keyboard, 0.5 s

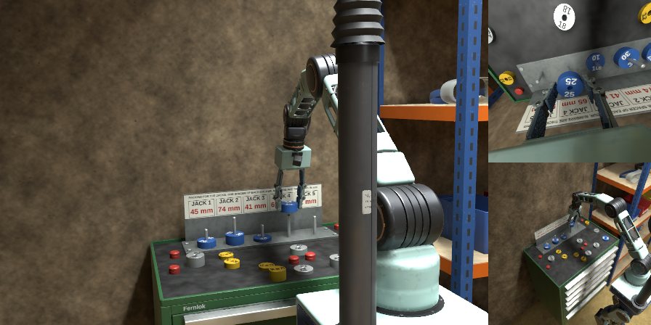R 130 318 1399, -7 98 19, -95 -1 -32, 57. Base. Camera 440, 0 13 99, 100 3 0

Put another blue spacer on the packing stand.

> f16 s1 x11
